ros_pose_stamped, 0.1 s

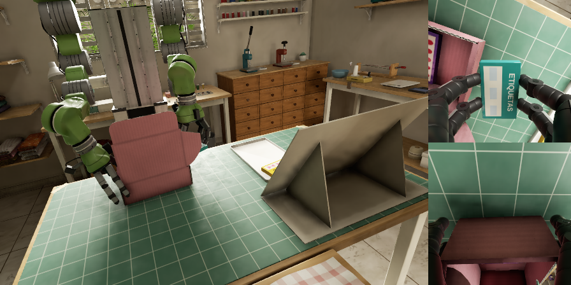R 493 -76 42, -5 34 -94, -99 -14 0, 126, tips 19 -74 147, 18 74 146, -18 80 144, -18 -76 145. L 435 185 101, 0 1 -100, -45 89 1, 45, tips 18 30 146, 18 -30 146, -18 -30 146, -18 31 146. Base. Camera 1206 88 453, -89 19 -41, 25 96 -9
right_pose: {position: {x: 0.4934, y: -0.0760, z: 0.0420}, orientation: {x: -0.744, y: 0.645, z: 0.133, w: 0.114}}
right_gripper: {position: 0.1261}
right_thumb: {thumb_x: 0.0187, thumb_y: -0.0741, thumb_z: 0.1468}
right_index: {index_x: 0.0184, index_y: 0.0744, index_z: 0.1465}
right_middle: {middle_x: -0.0184, middle_y: 0.0798, middle_z: 0.1435}
right_ring: {ring_x: -0.0184, ring_y: -0.0760, ring_z: 0.1453}
left_pose: {position: {x: 0.4350, y: 0.1848, z: 0.1010}, orientation: {x: -0.230, y: 0.973, z: 0.007, w: 0.000}}
left_gripper: {position: 0.0445}
left_thumb: {thumb_x: 0.0182, thumb_y: 0.0303, thumb_z: 0.1463}
left_index: {index_x: 0.0184, index_y: -0.0302, index_z: 0.1460}
left_middle: {middle_x: -0.0184, middle_y: -0.0298, middle_z: 0.1460}
left_ring: {ring_x: -0.0184, ring_y: 0.0309, ring_z: 0.1460}
base: {forward: 0.0000, left: 0.0000, turn_left: 0.000}

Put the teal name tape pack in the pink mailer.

right_pose: {position: {x: 0.4905, y: -0.0761, z: 0.0322}, orientation: {x: -0.745, y: 0.644, z: 0.127, w: 0.116}}
right_thumb: {thumb_x: 0.0187, thumb_y: -0.0744, thumb_z: 0.1470}
right_index: {index_x: 0.0184, index_y: 0.0735, index_z: 0.1464}
right_middle: {middle_x: -0.0184, middle_y: 0.0361, middle_z: 0.1549}
right_ring: {ring_x: -0.0184, ring_y: -0.0366, ring_z: 0.1544}
left_pose: {position: {x: 0.4488, y: 0.1274, z: 0.1004}, orientation: {x: -0.110, y: 0.994, z: 0.001, w: 0.000}}
left_gripper: {position: 0.0298}
left_thumb: {thumb_x: 0.0182, thumb_y: 0.0166, thumb_z: 0.1428}
left_index: {index_x: 0.0184, index_y: -0.0119, index_z: 0.1406}
left_middle: {middle_x: -0.0184, middle_y: -0.0116, middle_z: 0.1407}
left_ring: {ring_x: -0.0184, ring_y: 0.0131, ring_z: 0.1414}
base: {forward: 0.0000, left: -0.0001, turn_left: 0.000}
